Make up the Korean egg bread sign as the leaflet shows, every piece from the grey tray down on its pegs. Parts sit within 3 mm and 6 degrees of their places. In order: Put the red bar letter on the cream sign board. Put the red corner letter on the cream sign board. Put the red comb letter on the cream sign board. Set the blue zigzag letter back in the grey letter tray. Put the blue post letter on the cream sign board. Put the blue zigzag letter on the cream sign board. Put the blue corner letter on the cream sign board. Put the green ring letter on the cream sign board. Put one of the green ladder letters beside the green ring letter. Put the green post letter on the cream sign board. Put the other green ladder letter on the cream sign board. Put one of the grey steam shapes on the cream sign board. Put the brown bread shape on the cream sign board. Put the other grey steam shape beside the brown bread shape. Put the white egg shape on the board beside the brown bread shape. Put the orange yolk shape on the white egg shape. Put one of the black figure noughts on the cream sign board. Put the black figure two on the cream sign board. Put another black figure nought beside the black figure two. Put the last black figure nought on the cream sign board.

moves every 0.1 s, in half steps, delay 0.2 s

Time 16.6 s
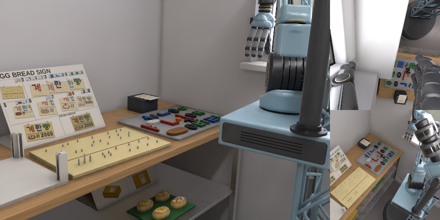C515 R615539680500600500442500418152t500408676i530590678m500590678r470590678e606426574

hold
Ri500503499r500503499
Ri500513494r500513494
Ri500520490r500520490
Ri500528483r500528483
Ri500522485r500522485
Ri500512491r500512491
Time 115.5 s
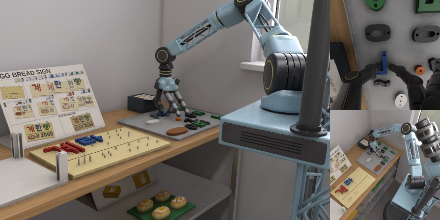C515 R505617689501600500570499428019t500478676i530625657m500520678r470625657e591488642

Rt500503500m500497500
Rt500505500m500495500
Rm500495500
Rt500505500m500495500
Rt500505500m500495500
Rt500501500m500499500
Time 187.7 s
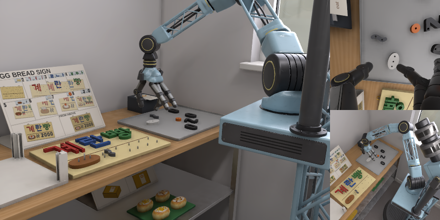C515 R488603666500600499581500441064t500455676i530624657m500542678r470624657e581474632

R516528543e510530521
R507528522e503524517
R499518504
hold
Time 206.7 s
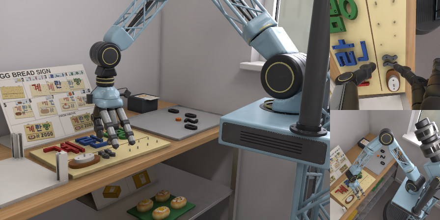C515 R457603555499600499558500418047t500464676i530624658m500534679r470624658e534454589

R567500617501522498500
R567500617500522500500
R567500617500522500500
R565500616501522498500
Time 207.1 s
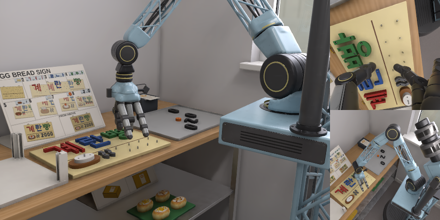C515 R470603578499600500544500410047t500464676i530624657m500534679r470624657e548449595

R567500617501522498500e566496534
R567500617501522498500
R567500617500522500500
R567498617500522500500
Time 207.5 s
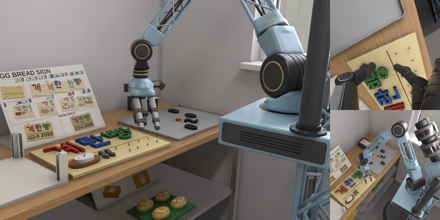C515 R484603602499600500530500405047t500464676i530624657m500534679r470625657e562448602

R568500616500522500500
R568500616501522498500
R567500617501522498500
R564500618501522498500
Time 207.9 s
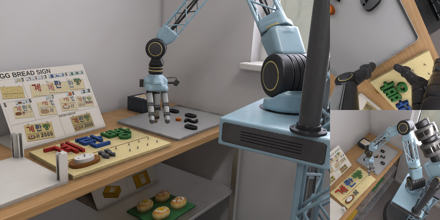C515 R497603625499600500515500401047t500464676i530624657m500534679r470625657e574449608

R567500617500522500500
R567500615500522500500
R563502609503522499500
R555506599503520499500
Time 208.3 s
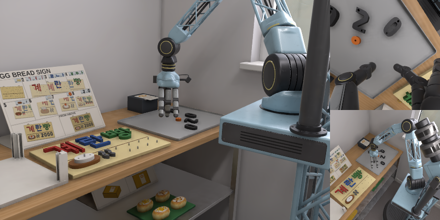C515 R511603649500600499500499400047t500464676i530624657m500534679r470625657e584452614

R547512584503516499500e529524528
R538518565500512500500
R523524540
R511526520503504500500
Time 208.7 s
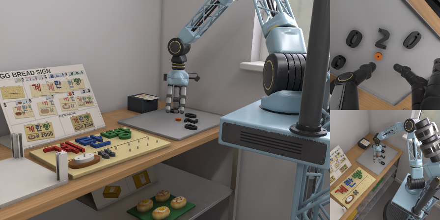C515 R521605666500600500488499401047t500464676i530624657m500534679r470625657e591457620

R504518505503502499500
hold
hold
hold
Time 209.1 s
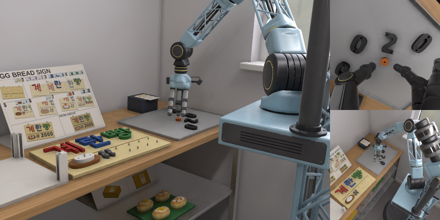C515 R522609669500600500486500401047t500464676i530624657m500534679r470625657e591459622

R498500499
R498506499t500504500m500496500
R497518501498500499500t500505500m500494500
R496528502t500505500
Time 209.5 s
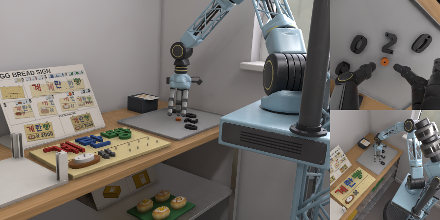C515 R522609669500600500486500401046t500464676i530624657m500533679r470625657e590459622

R499534502t500502500m500496499r500499501
R500532500t500504499i500495504m500494498r500494505
R500526500t500501500i500501499m500500499r500501500
R498516499t500501500m500501500
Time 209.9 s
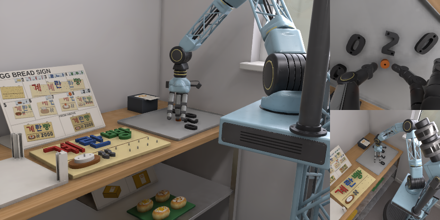C515 R522615669500600499486499401035t500469676i530623658m500527678r470623658e588463625

R500506500
Ri500501499
hold
hold
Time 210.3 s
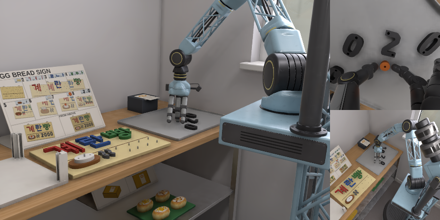C515 R521617669500600500486500401034t500470675i530625657m500527678r470625657e588463625

Rt500503500m500498500
Rt500504500m500496500
hold
Rt500504500m500496500
Rt500504500m500496500
Rt500504500
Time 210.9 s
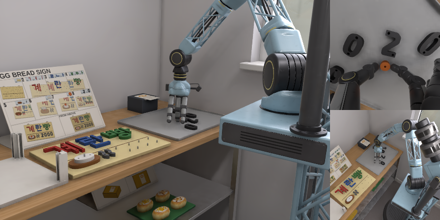C515 R521617669500600500486500401028t500472676i530625657m500524678r470625657e588463625

Rt500504500m500497500
Rt500501500i500499501r500499501
Rt500502499i500495505m500497499r500494505
Rt500503499i500493506m500496499r500493506
Ri500493506r500492506
Rr500493505
